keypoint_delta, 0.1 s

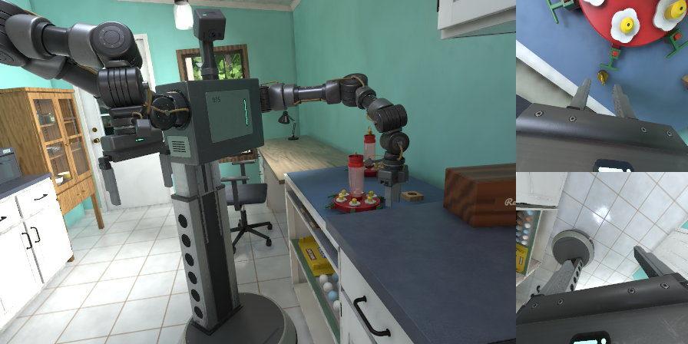R -258 171 596, 0 100 0, -63 0 -77, 110. L 431 401 971, 0 100 0, 79 0 61, 40. Base. Camera 481, -2 25 97, 100 10 0

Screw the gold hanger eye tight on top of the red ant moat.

R500500500 L500506501502499499502500499 B500500500
